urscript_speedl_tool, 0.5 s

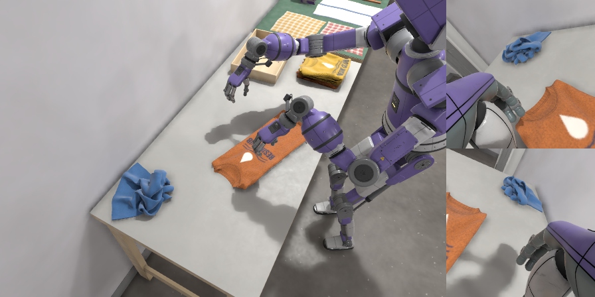R 66 929 1041, 4 100 -6, -81 0 -59, 52, tips 15 13 124, 21 80 125, 4 80 125, -12 81 122. L 157 929 760, -2 100 6, 92 0 39, 52, tips 15 -13 124, 21 -80 126, 4 -80 125, -12 -81 122. Base. Camera 1091, 0 78 63, 100 0 0

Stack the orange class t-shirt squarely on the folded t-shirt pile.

speedl(in_tool([0.000, 0.000, 0.000, 0.00, 0.00, 0.00]), a=5) # right
rq_move(116) # right
set_thumb([0.000, 0.000, 0.000]) # right
set_index([0.000, 0.000, 0.000]) # right
set_middle([0.000, 0.000, 0.000]) # right
set_ring([0.000, 0.000, 0.000]) # right
speedl(in_tool([0.000, 0.000, 0.000, 0.00, 0.00, 0.00]), a=5) # left
rq_move(117) # left
set_thumb([0.000, 0.000, 0.000]) # left
set_index([0.000, 0.000, 0.000]) # left
set_middle([0.000, 0.000, 0.000]) # left
set_ring([0.000, 0.000, 0.000]) # left
set_base([0.001, -0.058, 0.110])
